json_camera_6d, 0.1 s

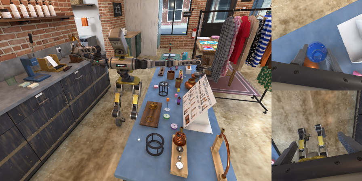R -326 -173 1226, 4 86 51, -98 -7 20, 110. L 645 -78 1308, 21 93 29, -81 33 -49, 46. Base. Camera 751, -4 -86 -51
{"right": {"position": [-0.326, -0.173, 1.226], "rotation": [-0.210, 0.511, -0.834, -0.977, -0.073, 0.201], "gripper": 0.110}, "left": {"position": [0.645, -0.078, 1.308], "rotation": [0.554, 0.129, -0.822, -0.805, 0.333, -0.491], "gripper": 0.046}, "base": [0.000, 0.000, 0.000]}

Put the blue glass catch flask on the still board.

{"right": {"position": [-0.326, -0.172, 1.226], "rotation": [-0.210, 0.510, -0.834, -0.977, -0.073, 0.202], "gripper": 0.110}, "left": {"position": [0.592, -0.087, 1.297], "rotation": [0.444, 0.173, -0.879, -0.878, 0.276, -0.390], "gripper": 0.036}, "base": [0.000, 0.000, 0.000]}
